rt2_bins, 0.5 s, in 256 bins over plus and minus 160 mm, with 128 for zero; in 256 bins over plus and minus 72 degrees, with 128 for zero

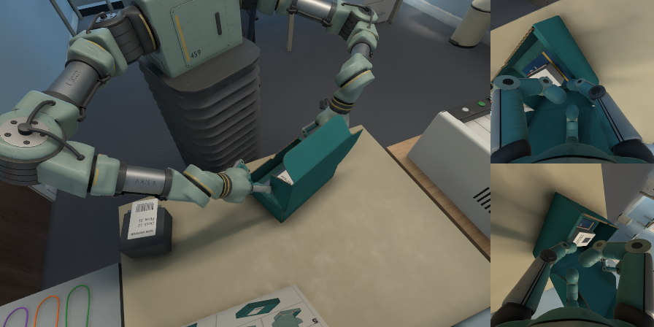R 442 -124 96, 0 67 -74, 0 74 67, 9, tips 0 0 147, 16 9 108, -16 9 108. L 479 112 86, 1 -34 -94, 8 94 -33, 10, tips 0 -1 145, 16 -9 108, -16 -10 108. Base. Camera 725 -346 704, -48 33 -81, 65 76 -7

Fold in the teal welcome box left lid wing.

0 128 127 116 128 128 128 238 128 128 128 128 128 128 128 128 128 128 128 128 128 128 128 207 128 128 128 128 128 128 128 128 128 128 128 128
